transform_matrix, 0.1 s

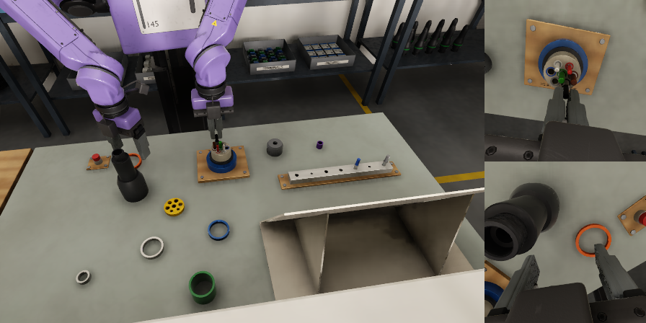R 456 -165 91, 0 0 -100, -58 -82 0, 74. L 462 56 105, 0 0 -100, -10 -99 0, 7. Base. Camera 1044 -5 601, -67 15 -72, 23 97 -2
right matrix: 0.817 -0.577 0.001 0.456 -0.577 -0.817 0.002 -0.165 0.000 -0.002 -1.000 0.091; gripper: 0.074
left matrix: 0.994 -0.105 -0.002 0.462 -0.105 -0.994 0.000 0.056 -0.002 0.000 -1.000 0.105; gripper: 0.007
base: 0.000 0.000 0.000

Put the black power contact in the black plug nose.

right matrix: 0.817 -0.577 0.001 0.456 -0.577 -0.817 0.001 -0.165 0.000 -0.002 -1.000 0.091
left matrix: 0.994 -0.105 -0.001 0.462 -0.105 -0.994 0.000 0.056 -0.001 0.000 -1.000 0.099; gripper: 0.000
